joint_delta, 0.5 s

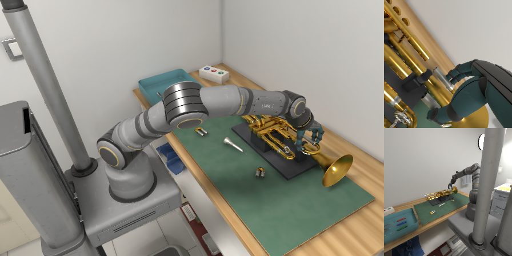R joints 56 47 51 84 -45 30 2, 598 -176 138, 0 -8 -100, 100 2 -1, 58, tips 14 5 104, 20 75 105, 5 76 105. Torso joints 581. Base. Camera -10 -626 747, 33 73 -60, 88 -47 -8

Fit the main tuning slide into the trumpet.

R470477473517490486553485t501515499i499493500m500493500 B500500500
